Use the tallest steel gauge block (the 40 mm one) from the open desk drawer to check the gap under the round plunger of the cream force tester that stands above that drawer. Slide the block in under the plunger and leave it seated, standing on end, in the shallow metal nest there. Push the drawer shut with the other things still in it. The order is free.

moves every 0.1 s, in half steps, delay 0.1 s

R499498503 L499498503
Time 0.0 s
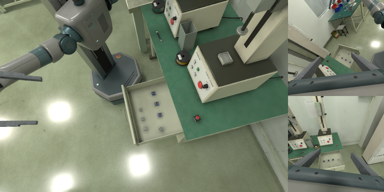C567 R404606294585552510500519402128e306634327 L498619433480557420422541548128e527651532

R501506502
R506522499500502500500
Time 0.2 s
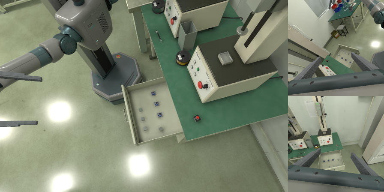C567 R404606294585552510500519402128e306634327 L498619433480557420422541548128e527651532

R515546493498506501500
R522566487499508503500
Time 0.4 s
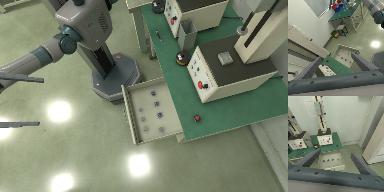C567 R405608294585552509499519402128e306636327 L498619433480557420422541548128e527650532

R529586482499510503500
R535602484499512503500
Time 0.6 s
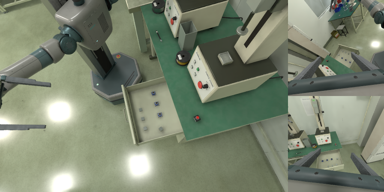C567 R407615292585553507496518402128e305641325 L498619433480557420422541548128e527650532

R540612485498512504500
R545614489498512504500
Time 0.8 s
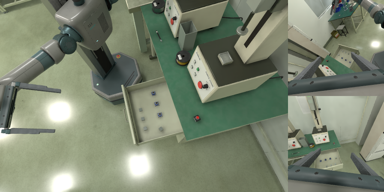C567 R410625290585553503492518402128e306649322 L498619433480557420422541548128e527650532

R547612493498514504500
R548612499498514504500
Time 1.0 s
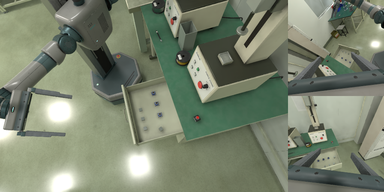C567 R414636289584554499488517402128e307659319 L498619433480557420422541548128e527650532

R549612503499514505500e535608481
R551612507500514504500
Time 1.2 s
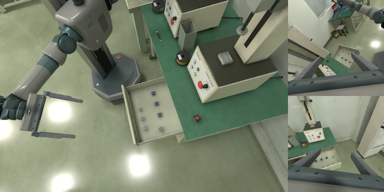C567 R419646289583555495483516403128e311670316 L498619433480557420422541548128e527650532

R553610510500514504500
R554608512498514504460
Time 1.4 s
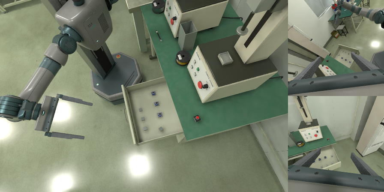C567 R424657289582556491478516404128e315679315 L498619433480557420422541548128e527650532

R554606516498514504460
R556606520498514504460
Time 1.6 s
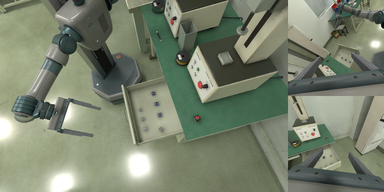C567 R428664289581557488475516404108e317687315 L498619433480557420422541548128e527650532

R557604524498514504468
R559604528499514505500
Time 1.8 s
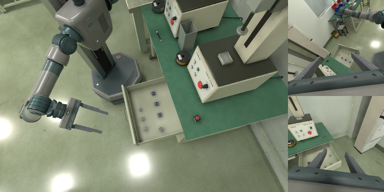C567 R435677291579558483469514406062e318692315 L498619433480557420422541548128e527650532

R560602529498514504500
R561600531499514503500
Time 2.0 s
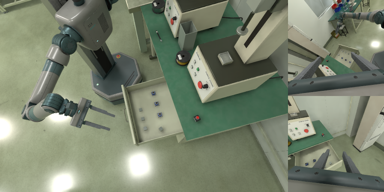C567 R440687294577560479464513407056e319695315 L498619433480557420422541548128e527650532

R560600534499514503500
R560598534499514503500
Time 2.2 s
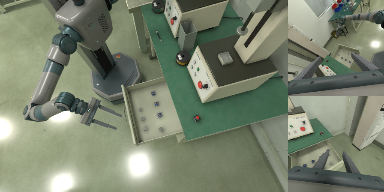C567 R446696296576560475460513409056e320697315 L498619433480557420422541548128e527650532

R561598535498516504500
R564596536498516504500
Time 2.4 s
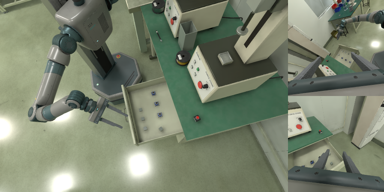C567 R450703298574561472457512411056e324701315 L498619433480557420422541548128e527650532

R566594540499516505500
R564594541499518505500
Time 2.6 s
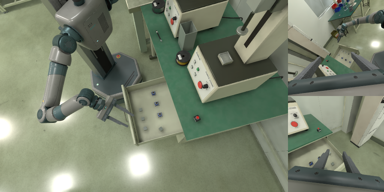C567 R457715302571562467451511413056e332709315 L498619433480557420422541548128e527650532

R564594541499518505500
R563594542498518504500
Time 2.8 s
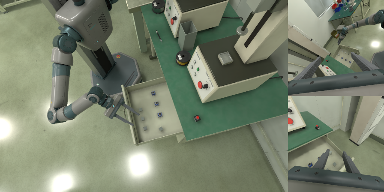C567 R464724306568563463446509416056e341718316 L498619433480557420422541548128e527650532

R563594539496520505500
R562594537497522507500
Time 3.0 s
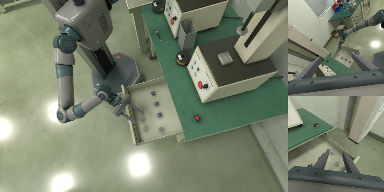C567 R470733309565564459441508419056e350726319 L499619433480557420422541548128e527650532

R555584532497520507500
R543568525498518504500e565542533
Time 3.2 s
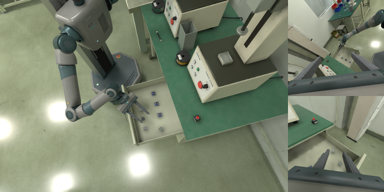C567 R475741313561565454436506424056e359734324 L498619433480557420422541548128e527650532

R535554519499514503500e544488495
R531548516499514503500e537436457
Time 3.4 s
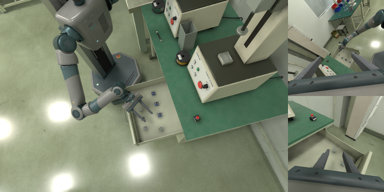C567 R479746314558565451432505426056e366739328 L499619433480557420422541548128e527650532

R528548508498514504500e542402437
R525552503499516505500e550400444
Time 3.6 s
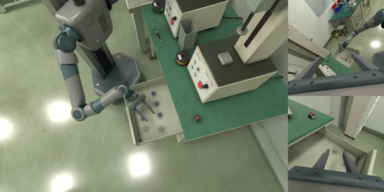C567 R483752316554566448428504430056e369734325 L498619433480557420422541548128e527650532

R521552497499516505500e558416460
R516546495500516504500e553444480
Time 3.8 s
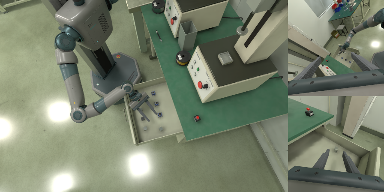C567 R485757316550566444425502434056e374725319 L499619433480557420422541548128e527650532

R510536494500512504500e543468493
R505520497e527484498 L497498502
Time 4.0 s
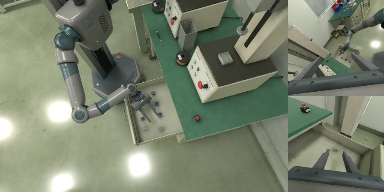C567 R487761316547566441421501438056e379719317 L499619433480557420422541548128e527650532

R502508499501504502500
hold
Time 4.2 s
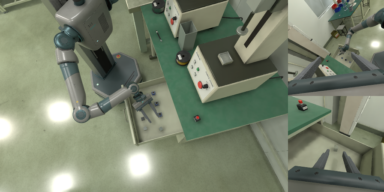C567 R487763315545566440420500440056e381717316 L499619433480557420422541548128e527650532

hold
hold
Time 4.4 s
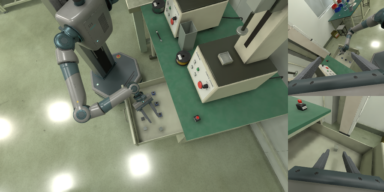C567 R487763315544567440420500440056e382717316 L498619433480557420422541548128e527650532

hold
hold
R498498504
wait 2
